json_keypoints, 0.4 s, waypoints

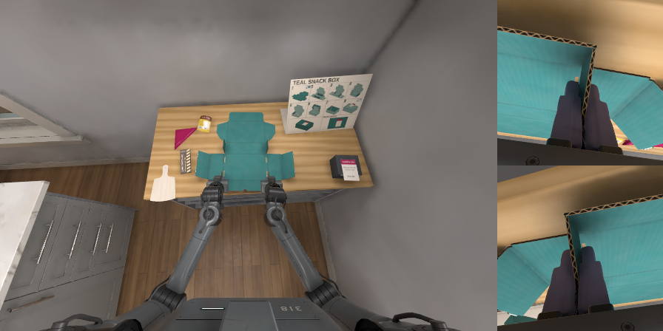R 455 -105 50, 55 -1 -83, 1 100 0, 7. L 458 140 50, 56 0 -83, 1 100 0, 7. Base. Head 0 69. Camera 216 0 876, 36 0 -93, 0 -100 0
{"right": {"points": [388.5, -104.5, 149.8, 454.8, -118.4, 49.8, 455.0, -91.9, 49.8]}, "left": {"points": [391.7, 140.4, 150.2, 458.5, 153.1, 50.4, 458.2, 126.6, 50.4]}, "base": [0.0, 0.0, 0.000], "head": [-0.001, 1.200]}

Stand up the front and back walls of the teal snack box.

{"right": {"points": [443.1, -106.0, 166.9, 466.9, -116.6, 49.3, 467.1, -96.2, 49.3]}, "left": {"points": [446.8, 139.5, 167.2, 470.3, 149.7, 49.6, 470.0, 129.5, 49.5]}, "base": [-0.1, -0.3, 0.000]}
